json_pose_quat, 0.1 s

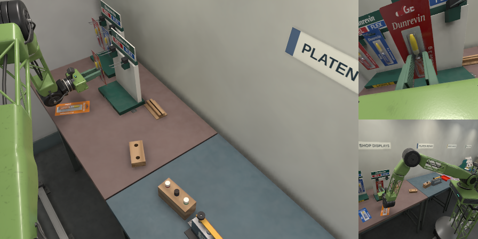R 1016 42 980, 61 -79 8, -79 -61 0, 21. Base. Camera -131 -332 1844, 70 0 -72, 2 -100 1
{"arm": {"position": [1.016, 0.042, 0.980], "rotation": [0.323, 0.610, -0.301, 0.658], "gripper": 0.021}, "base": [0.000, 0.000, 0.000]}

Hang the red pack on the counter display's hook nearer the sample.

{"arm": {"position": [1.018, 0.040, 0.979], "gripper": 0.020}}
